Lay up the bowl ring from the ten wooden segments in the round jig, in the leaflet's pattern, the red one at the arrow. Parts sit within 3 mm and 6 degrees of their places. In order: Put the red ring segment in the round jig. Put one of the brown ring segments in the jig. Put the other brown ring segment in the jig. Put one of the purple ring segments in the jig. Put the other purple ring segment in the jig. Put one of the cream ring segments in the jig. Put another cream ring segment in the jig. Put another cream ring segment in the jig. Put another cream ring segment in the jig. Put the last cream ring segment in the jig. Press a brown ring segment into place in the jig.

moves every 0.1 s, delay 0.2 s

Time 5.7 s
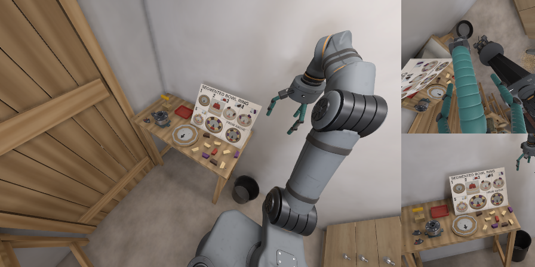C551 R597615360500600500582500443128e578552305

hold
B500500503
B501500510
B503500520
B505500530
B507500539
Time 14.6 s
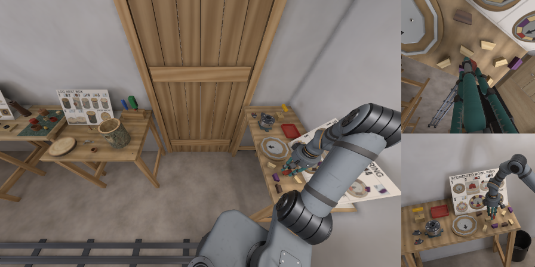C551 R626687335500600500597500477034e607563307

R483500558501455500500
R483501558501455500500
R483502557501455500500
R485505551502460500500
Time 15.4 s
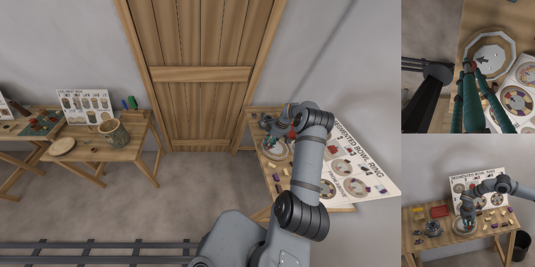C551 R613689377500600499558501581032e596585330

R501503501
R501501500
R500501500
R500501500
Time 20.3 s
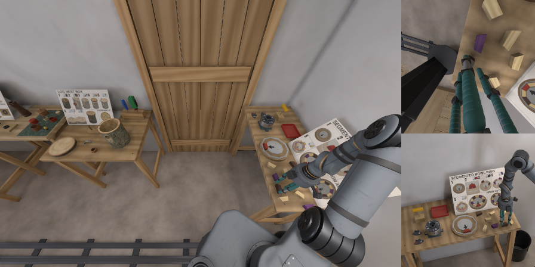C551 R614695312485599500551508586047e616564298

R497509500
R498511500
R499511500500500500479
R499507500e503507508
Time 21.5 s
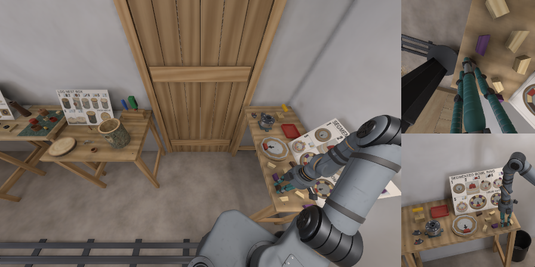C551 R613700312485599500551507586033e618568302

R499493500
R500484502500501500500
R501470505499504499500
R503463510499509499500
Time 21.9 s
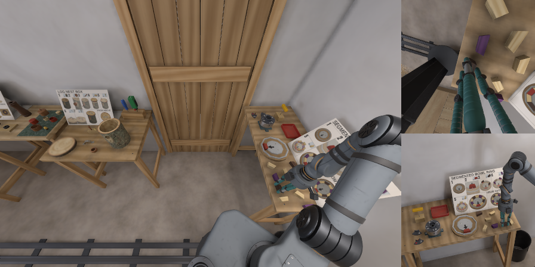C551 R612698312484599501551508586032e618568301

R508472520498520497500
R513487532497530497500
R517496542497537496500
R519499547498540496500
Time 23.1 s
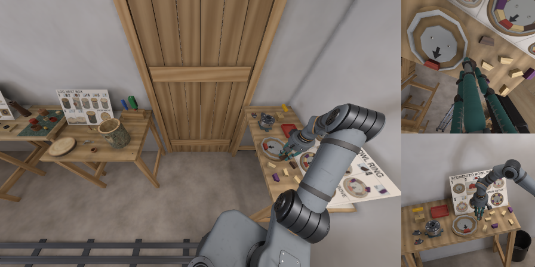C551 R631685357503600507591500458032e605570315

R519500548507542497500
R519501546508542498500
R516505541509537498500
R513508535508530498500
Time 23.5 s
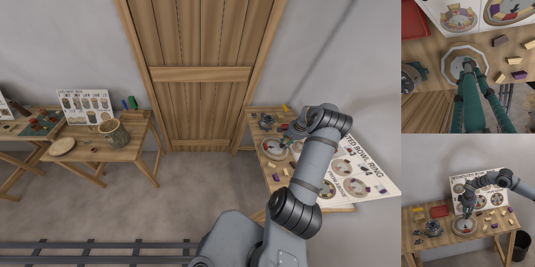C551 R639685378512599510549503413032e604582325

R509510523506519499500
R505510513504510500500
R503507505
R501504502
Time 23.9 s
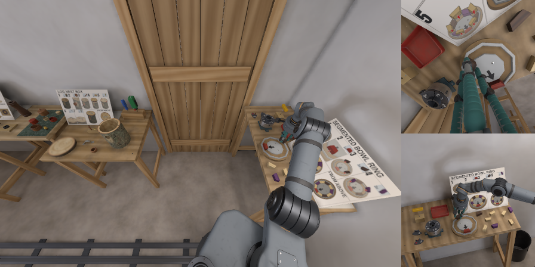C551 R644688389518598512514509401032e603598331

R500502500
hold
R500501500
hold
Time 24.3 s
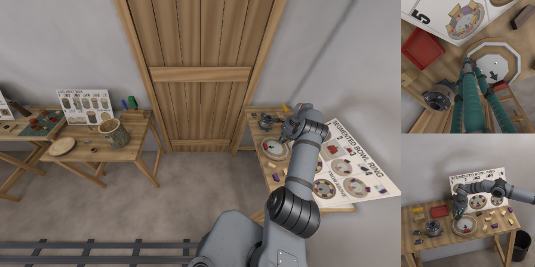C551 R645690391518597513511512401032e604600332

hold
hold
R499503500
R498507501
R498509501
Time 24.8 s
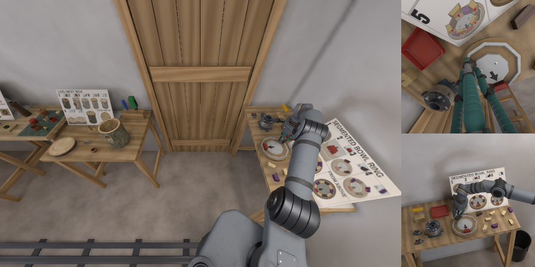C551 R645690391518597513511512401032e604600332

R499508500
R500506500
R501505500
hold
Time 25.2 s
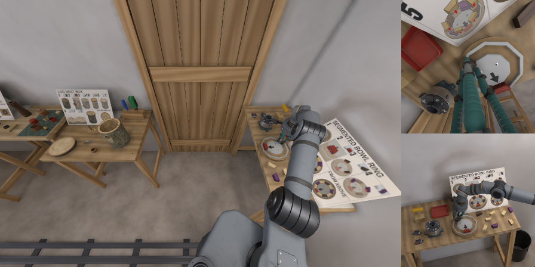C551 R644693391518598513511511401032e603602332

hold
hold
R500500500500500499519
hold
R499500500
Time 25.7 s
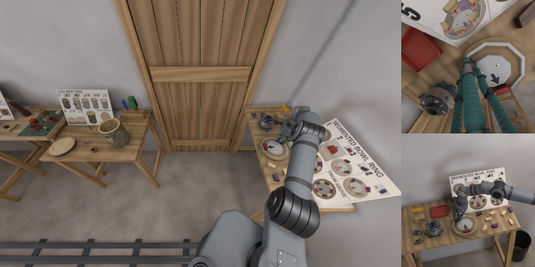C551 R644695391518597513511512401032e604603332

hold
hold
hold
hold
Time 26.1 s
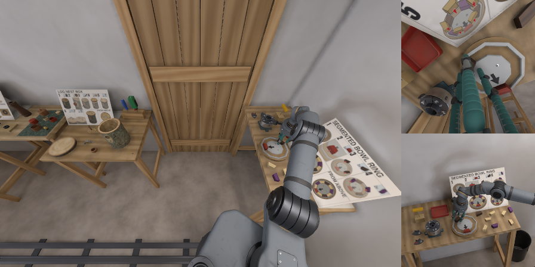C551 R644695391519597513511511401052e603603332

hold
R500492500
R501484498499499501500
R501481490498495501500
R503484478496490501497
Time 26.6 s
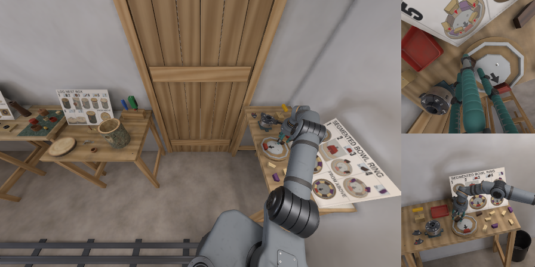C551 R644692391519597513512511401051e603602332

R506491462494483503500
R508497449492476504500
R509502440491472505500
R509504437491471506500
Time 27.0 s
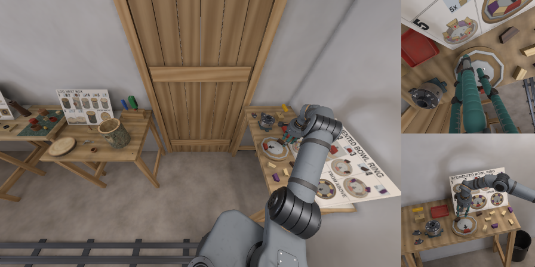C551 R645687382515598511526507404048e606591328

R507509443492474507500
R506514454494478506500
R504518471496486504500
R502518485497493502500
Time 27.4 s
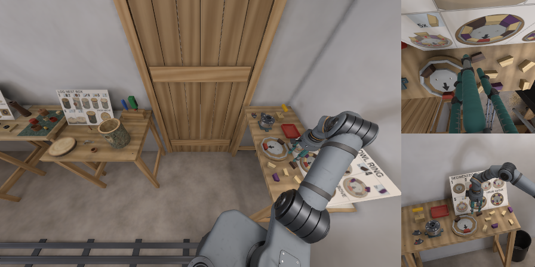C551 R649689357505600504562500421048e615581317

R500513494
R500507498
R500503500
hold
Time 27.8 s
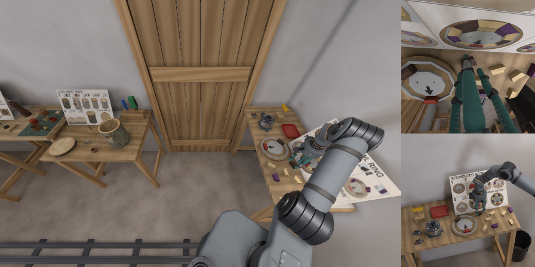C551 R650696348500600500572500431048e619584315

hold
hold
hold
R500505499
R500509499
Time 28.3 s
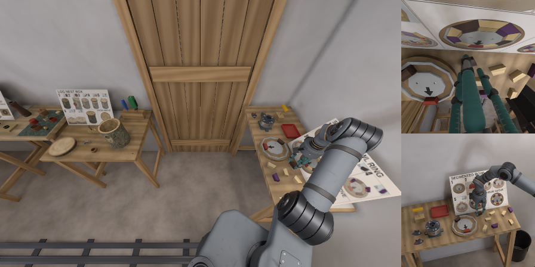C551 R650696349500600500572500431048e619584315

R500511499
R500511500500500500478
R500508500
R500503500
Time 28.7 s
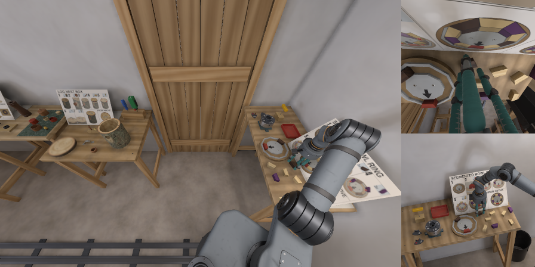C551 R650699348500600500572500431048e620586316

R500501500
hold
hold
hold
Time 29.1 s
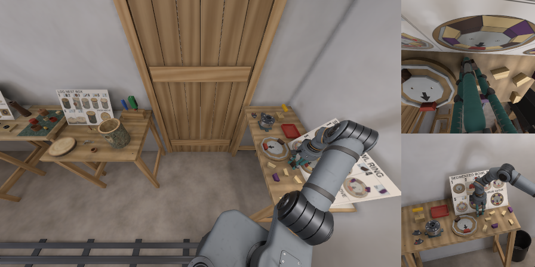C551 R650701348500600500572500431034e620588316

hold
R500493500500500500490
R499484500500499500500
R496470502500495500500
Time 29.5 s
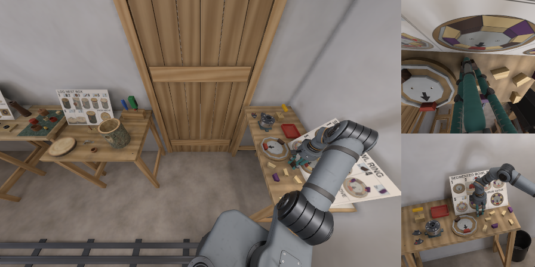C551 R650701348500600500572500431033e620588316

R491463505500490501500
R481472512500480501500
R472487518499469500500
R464498523499460500500
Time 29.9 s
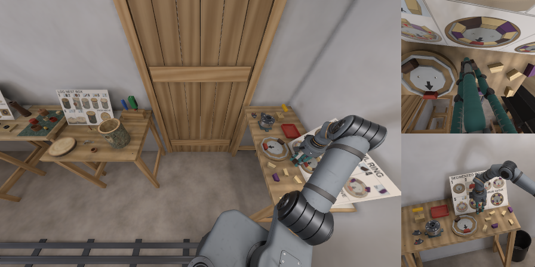C551 R648690349500600501577500436032e617580314

R460502524499457500500
R464505521500461500500
R471507518500467500500
R481510512500479501500
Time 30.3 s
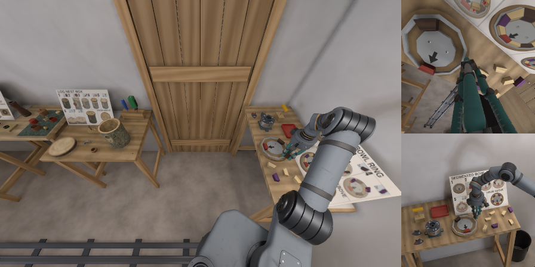C551 R634687358500600500599500485032e609577319

R490510506500489501500
R497507502
R500504500501499500500
hold
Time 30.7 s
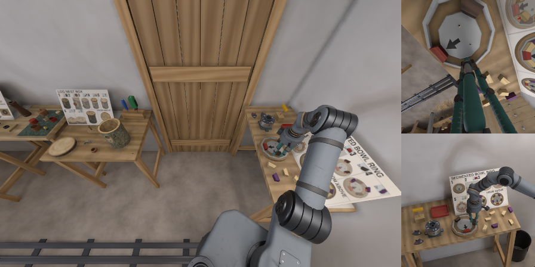C551 R625691363500600499598500520032e604580323

R500501500
hold
hold
hold
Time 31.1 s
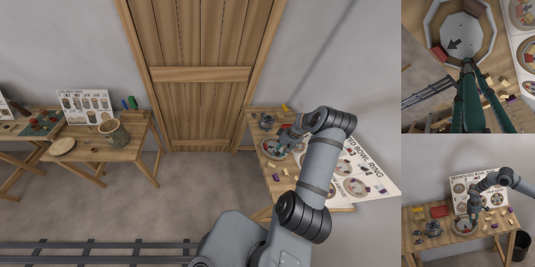C551 R625692364500600500598500521032e604580324

R500504500
R500508500
R500509500500501500500
R500508500
R500506500
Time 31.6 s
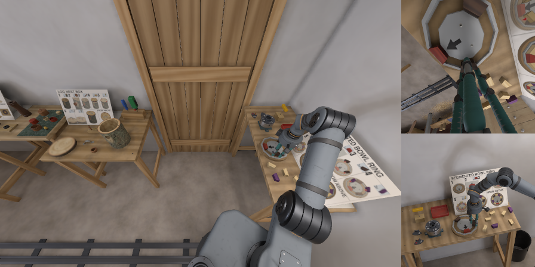C551 R625694364500600500598500521032e604581324

R500505500
hold
hold
hold
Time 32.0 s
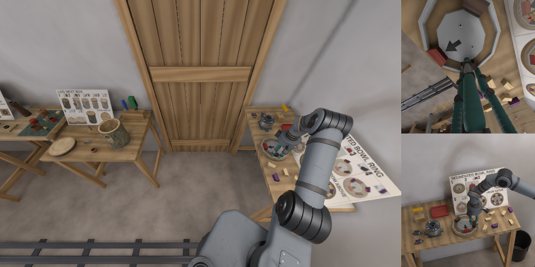C551 R625697364500600500598500520032e605583325

hold
R500501500500500500514
hold
hold
hold
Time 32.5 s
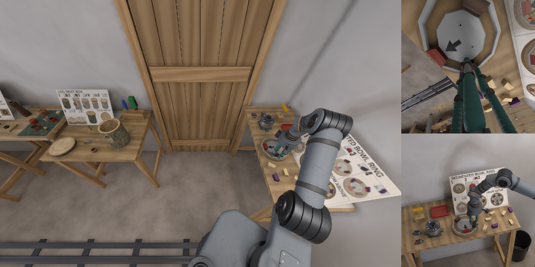C551 R625697364500600500598500520033e605583325

hold
hold
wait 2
R500493500
R500486498
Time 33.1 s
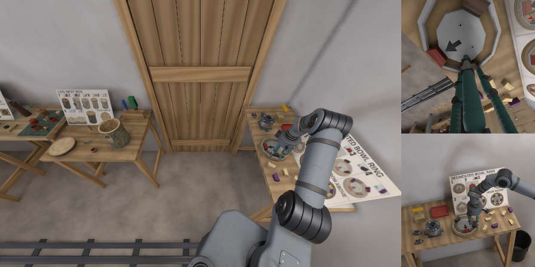C551 R625697364500600500598500520046e605583325

R498480492
R496480484500501500500
R493487471499503500500
R491496458499504500500
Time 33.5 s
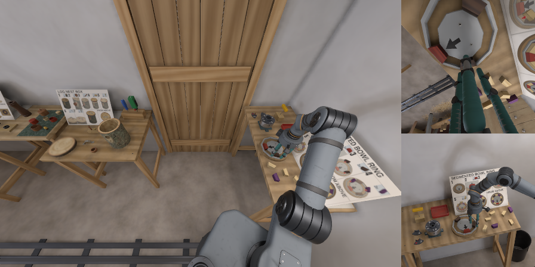C551 R625692362500600500598500520046e604579323

R489502449500505500500
R488504446500505501500
R489508451499504501500
R491512462498503501500
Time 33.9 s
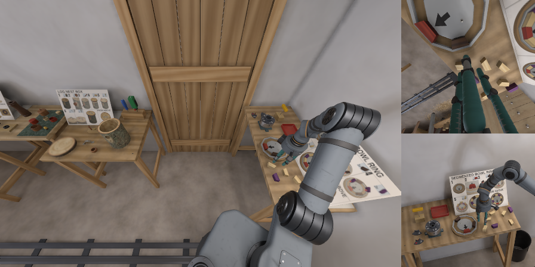C551 R621689346501600501599499515046e603568315

R494514476
R497512488499501500500
R499508495
R499505498
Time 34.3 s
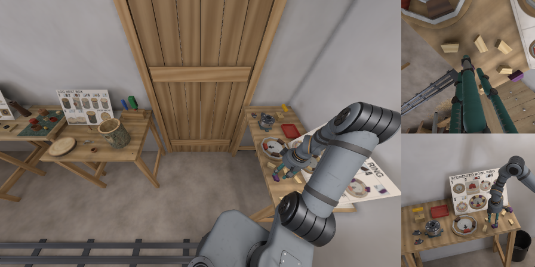C551 R617693331500600501599500510046e605565310

hold
R500501501
hold
R500501500
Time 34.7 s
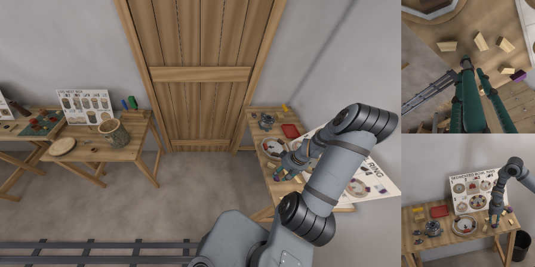C551 R617696328500600500600500509046e606566311

hold
hold
R500504500
R500509499
R500512499
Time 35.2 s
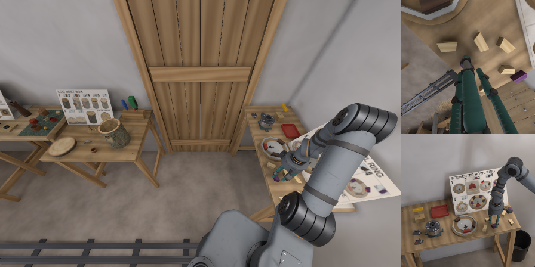C551 R617696329500600500600500510046e606567312

R500511500500501500480
R500507500
R500503501
R500501500
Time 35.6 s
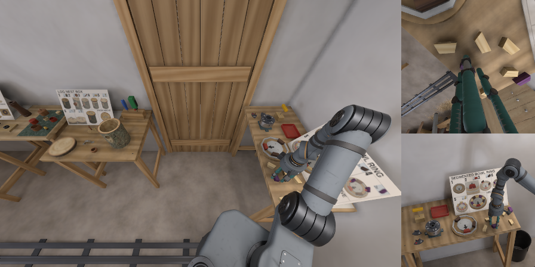C551 R617701328500600500600500509046e607570314

R500501500
hold
hold
hold
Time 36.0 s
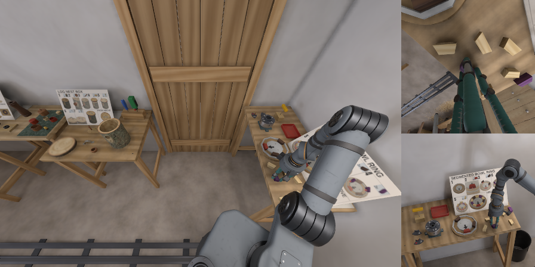C551 R617701329500600500600500509033e608571314

R500501500500499500490
hold
R500501500500500500500
hold
